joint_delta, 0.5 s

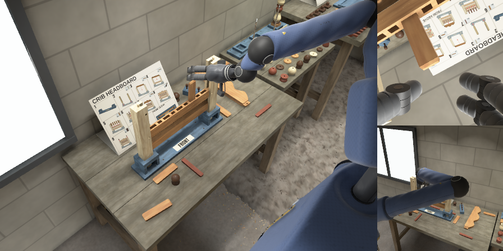R joints 117 50 -112 132 -57 -41 97, 797 -181 1099, 83 13 -54, 16 88 45, 44, tips 0 -34 177, 15 33 178, -15 32 178. Torso joints 637. Base. Camera 8 436 1889, 55 -40 -74, -58 -81 1

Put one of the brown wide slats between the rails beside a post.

R539424509369402808753499t500500500i500500500m500499500
